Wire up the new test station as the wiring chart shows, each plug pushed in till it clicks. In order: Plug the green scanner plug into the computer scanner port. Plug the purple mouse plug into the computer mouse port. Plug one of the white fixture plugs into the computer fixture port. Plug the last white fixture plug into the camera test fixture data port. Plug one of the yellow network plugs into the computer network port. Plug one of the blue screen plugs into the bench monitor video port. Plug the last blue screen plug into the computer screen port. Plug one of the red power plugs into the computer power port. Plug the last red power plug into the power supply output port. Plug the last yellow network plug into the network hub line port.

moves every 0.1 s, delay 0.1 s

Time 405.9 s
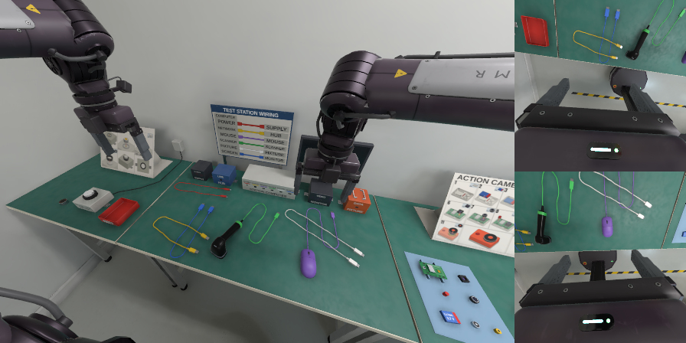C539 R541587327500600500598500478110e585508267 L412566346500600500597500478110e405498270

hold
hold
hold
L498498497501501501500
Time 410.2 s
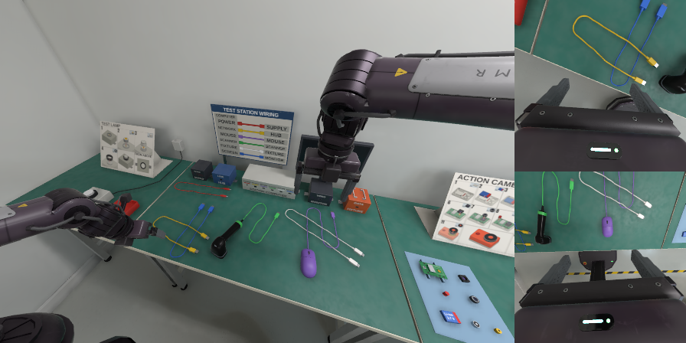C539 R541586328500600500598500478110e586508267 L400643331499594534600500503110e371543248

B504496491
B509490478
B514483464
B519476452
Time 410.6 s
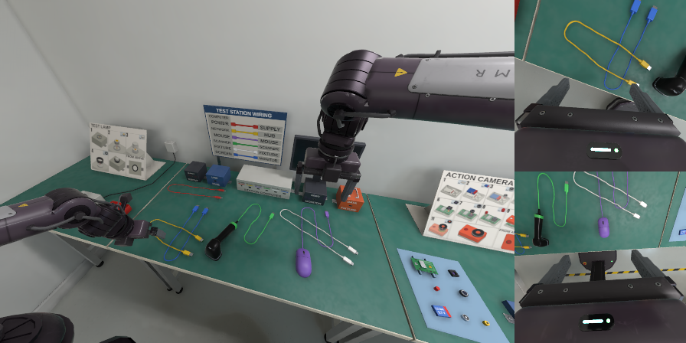C539 R542586328501600500598499478110e588508268 L401644332500594534600499503110e374543249

B523471441
B526467433
B528465429
B528465428
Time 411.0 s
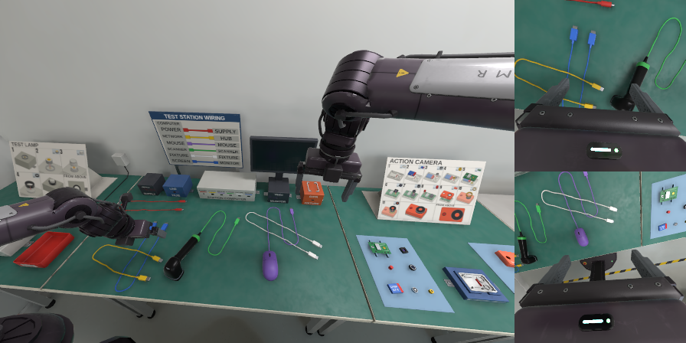C539 R541586328500600500598500478110e586508267 L401643331499594534600500503110e371543247

B527466430
B524468435
B522472442
B518477452
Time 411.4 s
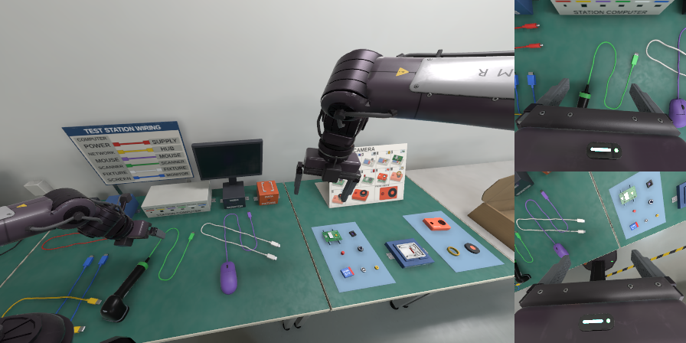C539 R540586327500600500598500478110e585508266 L400643331499594534600500503110e371543247

B514484465
B508490479
hold
hold
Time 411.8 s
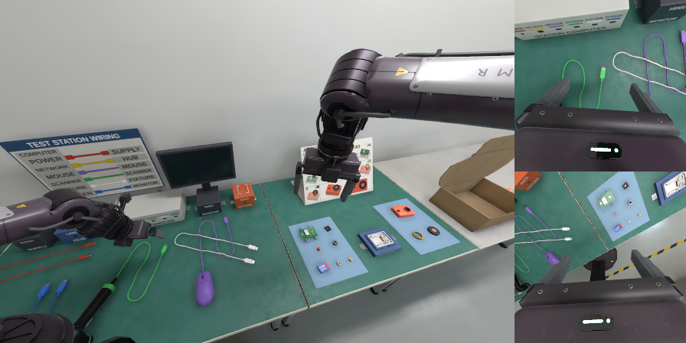C539 R540586327500600500598500478110e584508266 L399643331499594534600500503110e370543247

hold
hold
hold
hold
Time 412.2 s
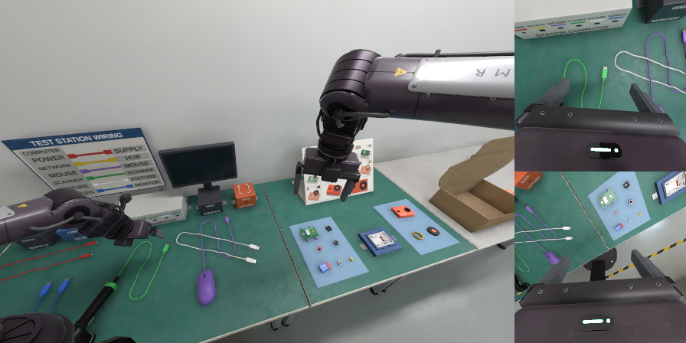C539 R541586328500600500598500478110e586508268 L400643332499594534600500503110e372543248

hold
hold
hold
hold
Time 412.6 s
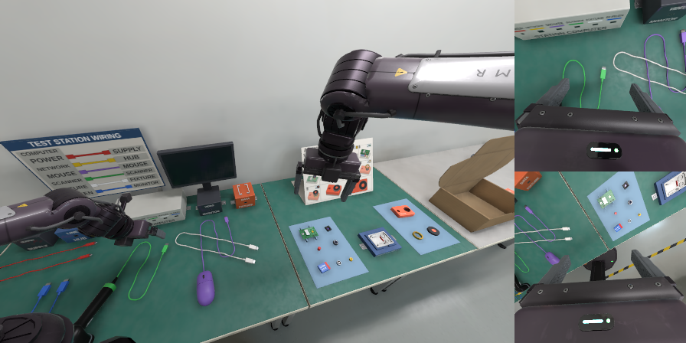C539 R541586328500600500598500478110e585508267 L400643331499594534600500503110e371543248

R506510499502500500500e504501499 L499499499500500500460
R513522499505500499500e513505497 L499499500500500500460
R518533497507500499500e521512497 L500499499500500501460
R521540497509500498500
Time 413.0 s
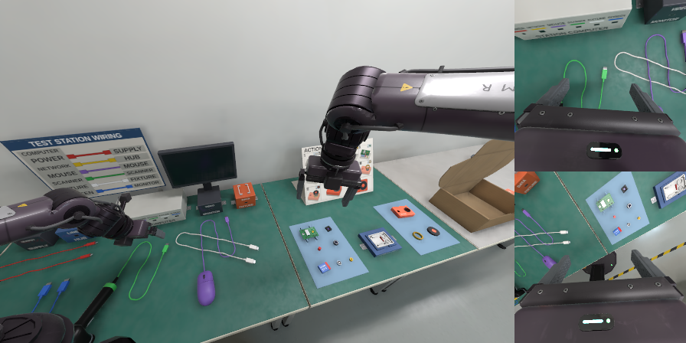C539 R545595327502600506598500478110e591511266 L400644332499594534600500503103e372543248

R522543497510500498500 L501499499501500500460
R521542498510500498500 L500499499501500500460
R521542498510500498500e525530500 L500500499500500500460
R521543497510500498500e526536500 L500500499500500500472
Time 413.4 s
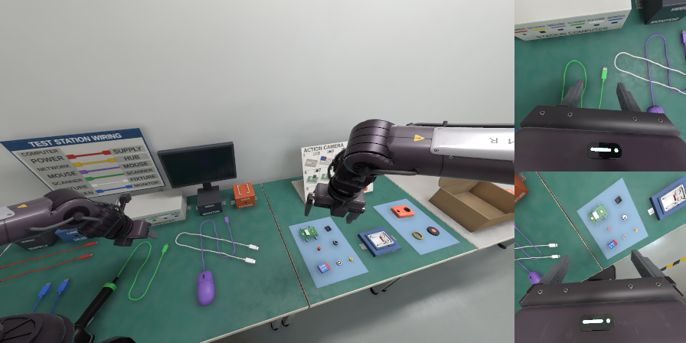C539 R554614327505598520598500478110e602521265 L399644332499594534600500503045e371543248

R522543497510500498500e526541498
R522541498509500498500e525543495
R518535498506500499500e518534495
R514527498504500499500
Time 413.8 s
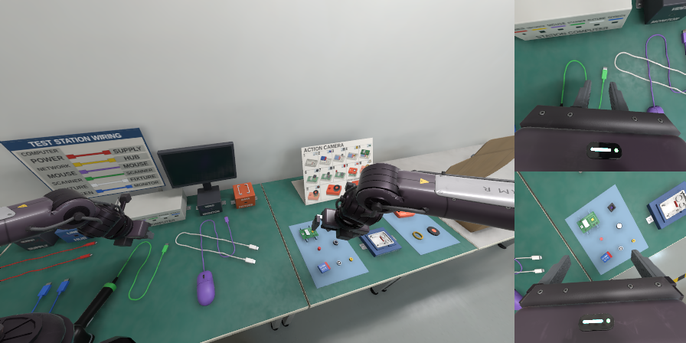C539 R562632327507595532598500478110e612538263 L399643332499594534600500503032e371543248

R508514499
hold
R501499499
hold
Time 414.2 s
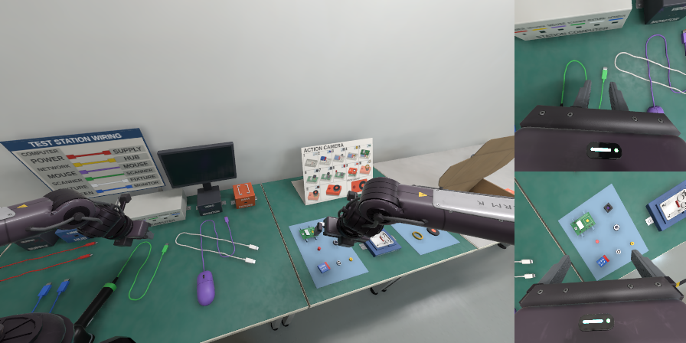C539 R565636327508594534598500478110e613540263 L399644332499594534600500503032e371543248

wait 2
R501499498
L501499499
R501499498
hold
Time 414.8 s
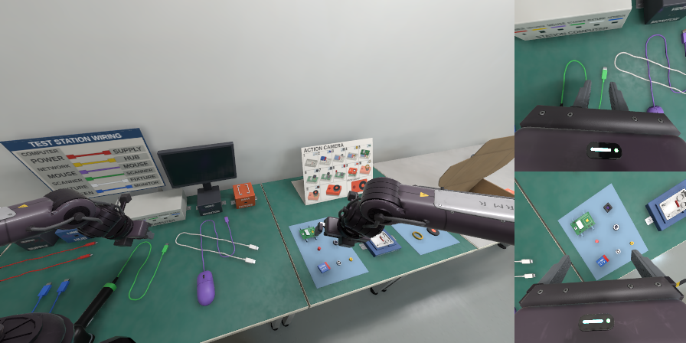C539 R565636326508594534598500478110e613540262 L399644332499594534600500503032e371543248

hold
L504509496500502500500
L506522493500504500500
L507535494500506500500
L507541498500507500500
